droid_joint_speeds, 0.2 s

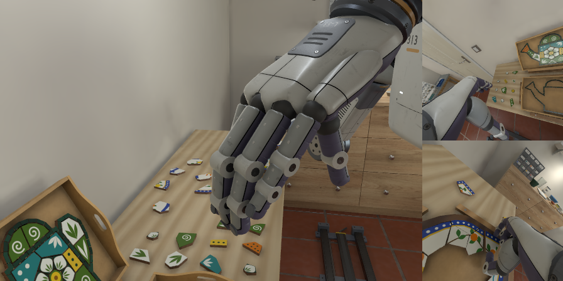R joints 13 21 63 76 -28 -73 44, 271 -752 822, 1 1 -100, -30 -95 -1, 24, tips 16 20 107, 17 73 108, 6 45 63, -10 42 56, -22 41 51. L joints 94 76 -70 129 70 -97 70, 459 337 1203, 0 0 -100, -92 -39 0, 96, tips 15 12 123, 21 -106 124, 4 -106 125, -13 -107 122, -28 -104 102. Torso joints 781. Base. Camera 530 596 1338, -3 -94 -33, -100 4 -3

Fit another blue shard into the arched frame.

[-0.01, 0.02, 0.01, -0.08, 0.00, 0.07, 0.02, 0.91, 0.000, 0.000, 0.000, 0.000, 0.000, 0.000, 0.000, 0.000, 0.000, 0.000, 0.000, 0.000, 0.000, 0.000, 0.000, 0.00, -0.01, 0.00, 0.00, 0.00, -0.01, 0.00, 0.00, 0.000, 0.000, 0.000, 0.000, 0.000, 0.000, 0.000, 0.000, 0.000, 0.000, 0.000, 0.000, 0.000, 0.000, 0.000, 0.000, 0.000, 0.000, 0.00]
